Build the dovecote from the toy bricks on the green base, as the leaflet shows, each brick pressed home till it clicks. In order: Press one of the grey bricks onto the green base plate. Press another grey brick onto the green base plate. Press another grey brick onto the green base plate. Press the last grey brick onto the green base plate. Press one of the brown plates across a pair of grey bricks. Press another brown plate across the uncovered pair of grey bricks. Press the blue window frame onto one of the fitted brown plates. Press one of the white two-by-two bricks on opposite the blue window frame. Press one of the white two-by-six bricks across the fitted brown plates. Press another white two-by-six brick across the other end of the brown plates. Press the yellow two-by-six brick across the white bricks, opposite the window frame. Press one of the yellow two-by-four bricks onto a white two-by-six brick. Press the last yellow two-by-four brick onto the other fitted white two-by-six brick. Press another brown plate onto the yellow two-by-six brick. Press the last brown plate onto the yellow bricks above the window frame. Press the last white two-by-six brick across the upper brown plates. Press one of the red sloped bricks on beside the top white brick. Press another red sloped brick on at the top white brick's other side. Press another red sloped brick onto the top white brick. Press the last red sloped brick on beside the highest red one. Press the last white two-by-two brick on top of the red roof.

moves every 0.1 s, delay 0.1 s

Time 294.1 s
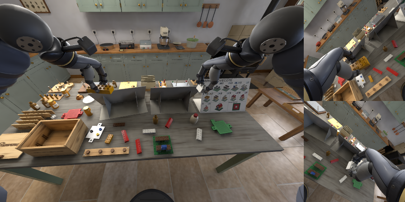C544 R551560330500600500486500599025t515526624i523567625m506567625r490543556l478542551e621554285 L449560330500600500486500401025t515474624i523433625m506433625r490457556l478458551e380552284 E500543

hold
hold
hold
hold
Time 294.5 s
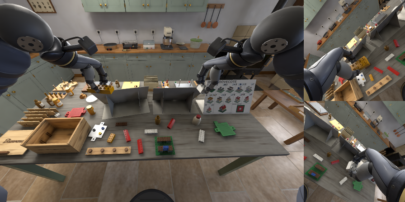C544 R552560330500600500486500599025t515526624i523567625m506567625r490543556l478542551e621554285 L450559330500600500486500401025t515474624i523433625m506433625r490457556l478458551e380552284 E500543

hold
R493518501500501498500
R485537501500501497500
R480551502500501496500
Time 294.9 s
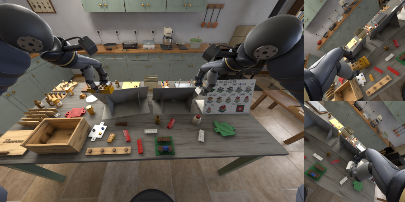C544 R550565330501600500486500599025t515526624i523567625m506567625r490543556l478542551e621555286 L450559330500600500486500401025t515474624i523433625m506433625r490457556l478458551e380552285 E500543

R478557503500502495500
R476561503501502495500
R476561503501502495500
R476561502501502495500e482528513
